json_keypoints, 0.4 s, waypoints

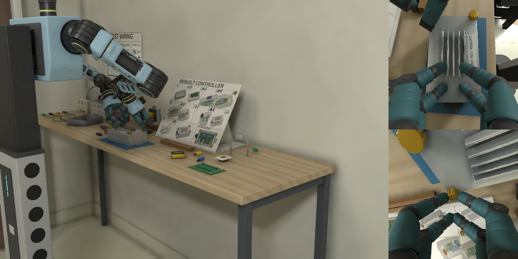R 430 -81 77, 46 -18 -87, 36 93 0, 10, tips 18 -13 130, 19 13 130, -19 5 130, -19 -4 130. L 379 49 78, 0 -57 -82, -100 1 -1, 16, tips 18 16 131, 19 -16 131, -19 -16 132, -19 16 131. Base. Camera -717 -1578 461, 68 70 -21, 72 -69 -1
{"right": {"points": [374.9, -59.6, 181.4, 424.8, -94.9, 77.0, 435.7, -66.7, 77.1], "thumb": [17.5, -13.4, 129.8], "index": [18.6, 13.1, 130.0], "middle": [-18.6, 4.8, 130.0], "ring": [-18.6, -4.3, 130.1]}, "left": {"points": [379.0, 117.3, 176.0, 360.6, 48.8, 77.5, 397.1, 48.4, 77.7], "thumb": [18.4, 16.3, 131.2], "index": [18.6, -16.4, 131.2], "middle": [-18.6, -16.3, 131.5], "ring": [-18.6, 16.3, 131.4]}, "base": [0.0, 0.0, 0.000]}

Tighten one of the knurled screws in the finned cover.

{"right": {"points": [375.7, -56.7, 180.6, 426.3, -90.5, 76.7, 434.5, -72.3, 76.7], "thumb": [18.6, 14.7, 112.9], "index": [16.6, -27.9, 99.0], "middle": [-18.6, -33.2, 95.9], "ring": [-18.6, 33.6, 96.1]}, "left": {"points": [377.9, 117.8, 165.5, 359.5, 49.0, 67.2, 395.8, 48.6, 67.4], "thumb": [18.4, 16.4, 131.6], "index": [18.6, -16.3, 131.3], "middle": [-18.6, -18.3, 131.5], "ring": [-18.6, 27.3, 135.0]}, "base": [-0.2, -0.1, 0.000]}
